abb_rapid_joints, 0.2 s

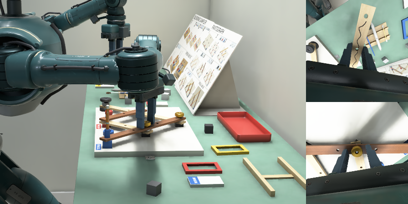R joints 94 27 -89 112 -86 91 123, 380 -57 41, 0 0 -100, -61 -79 0, 42. L joints 147 91 -120 120 103 -113 -8, 310 412 140, 0 0 -100, 64 77 0, 25. Torso joints 243. Base. Camera 260 -1401 442, 10 96 -25, 100 -10 2
T_ROB_R: MoveAbsJ [93.8,27.4,-89.1,112.1,-85.7,91.3,122.6], vmax, fine, tool0;
T_ROB_R: g_MoveTo 42.2;
T_ROB_L: MoveAbsJ [146.6,90.7,-120.5,119.5,102.9,-112.9,-7.9], vmax, fine, tool0;
T_ROB_L: g_MoveTo 24.5;
Set_torso [242.5];
Set_base [0.0,0.0,0.0];

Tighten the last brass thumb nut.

T_ROB_R: MoveAbsJ [95.4,26.6,-87.6,111.7,-83.6,92.8,122.9], vmax, fine, tool0;
T_ROB_L: g_MoveTo 19.0;
Set_base [0.1,0.0,0.0];
